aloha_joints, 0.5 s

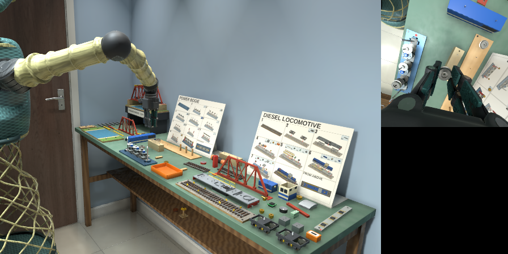R joints 136 66 28 110 100 67 132, 651 -483 154, 1 1 -100, 98 -18 1, 25. Torso joints 676. Base. Camera -559 -1681 529, 78 59 -22, 61 -79 3
[2.374, 1.154, 0.491, 1.917, 1.754, 1.162, 2.307, 0.23, 0.676, 0.000, 0.000, 0.000]

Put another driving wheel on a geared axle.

[2.635, 1.488, 0.375, 2.124, 1.563, 1.412, 2.393, 0.14, 0.675, 0.000, 0.000, 0.001]
